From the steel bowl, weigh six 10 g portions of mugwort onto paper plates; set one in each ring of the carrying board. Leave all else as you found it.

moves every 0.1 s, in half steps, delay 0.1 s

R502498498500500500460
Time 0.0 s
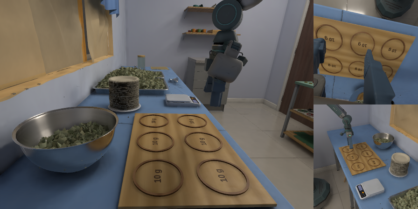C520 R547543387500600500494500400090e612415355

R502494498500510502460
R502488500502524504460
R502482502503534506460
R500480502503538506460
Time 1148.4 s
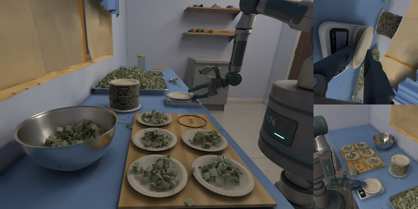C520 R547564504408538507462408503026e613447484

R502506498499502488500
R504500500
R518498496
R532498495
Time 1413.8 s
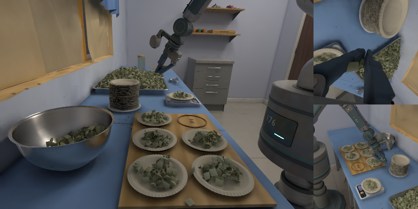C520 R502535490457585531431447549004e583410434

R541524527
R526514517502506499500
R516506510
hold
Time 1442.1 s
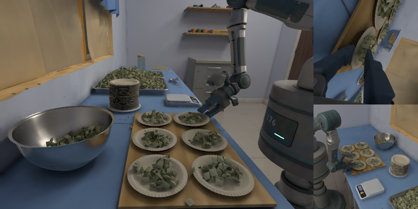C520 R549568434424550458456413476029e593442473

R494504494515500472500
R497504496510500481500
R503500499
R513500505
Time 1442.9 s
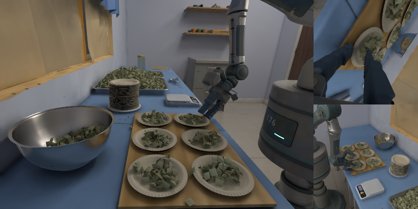C520 R552569436435567464441426468034e590432465

R527422512
R520430506
hold
hold
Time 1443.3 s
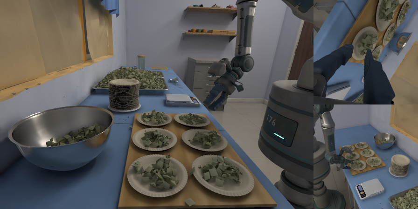C520 R557559438435567465441426468034e600421462

hold
R501496498
hold
hold
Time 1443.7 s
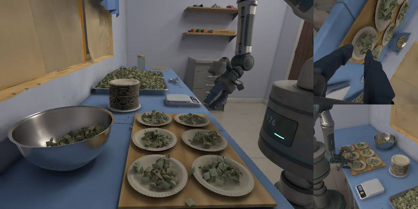C520 R557558438435567464441426468034e600421462

hold
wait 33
R485494485507504490500
R470488470515510481500
R460482456520512474500
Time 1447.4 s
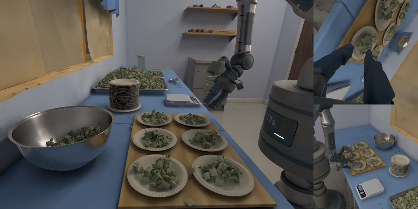C520 R555558437437570467438429467034e598419460

R464482455519514476500
R467484458517514479500
R466484458515514481500
R467482456514514482500
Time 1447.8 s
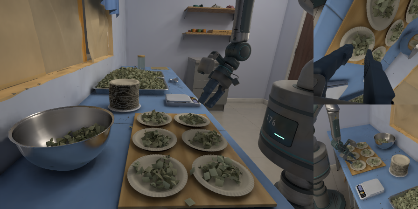C520 R547555428447583482424444466034e589408438

R467480453513516484500
R474482450509518486500
R475482449506520487500
R476482449503522489500
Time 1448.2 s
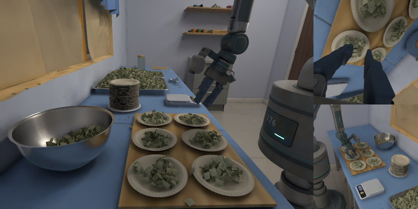C520 R541552419456589495415456472034e586402418

R475482448501524488500
R477484446498528489500
R477482445494530489500
R481482443489532489500
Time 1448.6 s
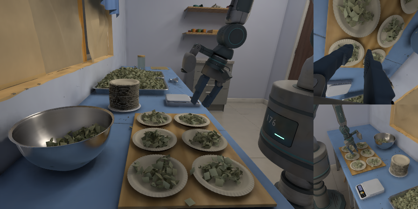C520 R536549409463593502408464488034e587399404

R482484446489532491500
R489490464492522494500
hold
R500496496
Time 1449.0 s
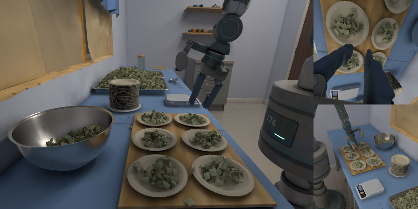C520 R532547400469595502405469507034e588397397

hold
hold
hold
hold
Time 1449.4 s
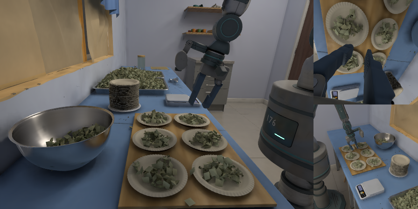C520 R532547400469595502405469507034e588397397

R500506506504488502496
R497514512506476502492
R497520516508470502500
R494518514506468502494
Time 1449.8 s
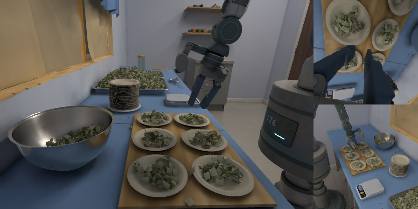C520 R532549401469595502405469496026e586398398

R497518514504468502500
R496518514504468502496
R498520514502470502500
R495518513500470502496
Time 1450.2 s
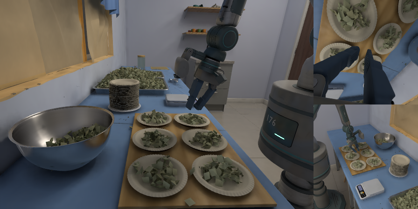C520 R531553404467594498409468474018e582401402

R496518513499470502500
R496518511499470502496
R497520512498470499500
R499518513498470499496
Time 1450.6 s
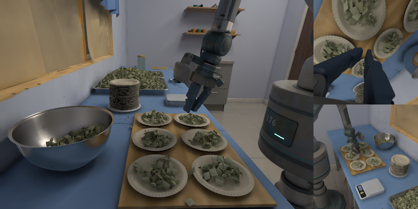C520 R529557407468594490417467456010e578405407

R498518512497468501500
R500518512496468500495
R499518509497466498500
R500518510500466497500
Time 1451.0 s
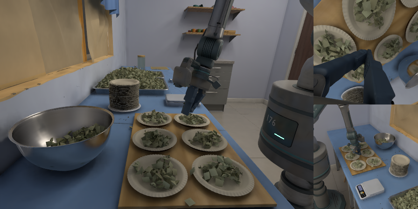C520 R529561409472594481428466439000e574409413

R500518506500464497500
R503518506499464496500
R504518502499462496500
R504516502502462496500
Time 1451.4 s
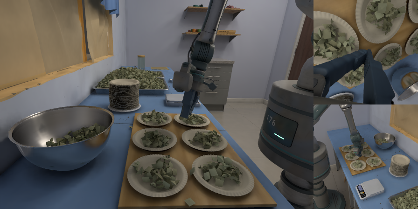C520 R529565411480595474444467424000e571414418

R504510499502474496500
hold
hold
hold
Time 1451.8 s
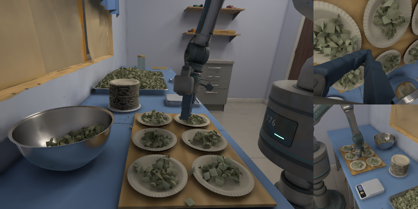C520 R529567411486595473456469416000e569416419

hold
R506516494
R509532491
R509540491
R505530497
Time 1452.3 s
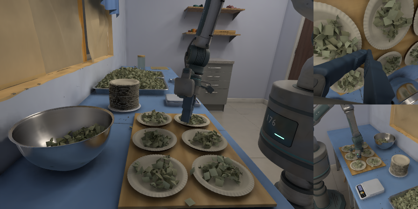C520 R530570410486595472456469416000e566419419

R506516503
R507504510
R508498511
R508498511
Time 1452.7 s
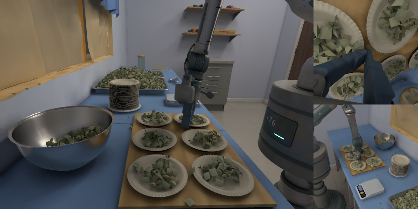C520 R530575411486595472456469416000e564422421

R508498511
R509496509
R504490498
R495480487
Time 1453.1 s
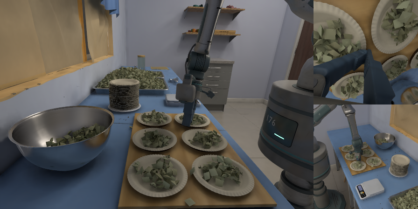C520 R532575414486595472456469416000e565422423

R493464483
R495448487
R497440490
R498442492
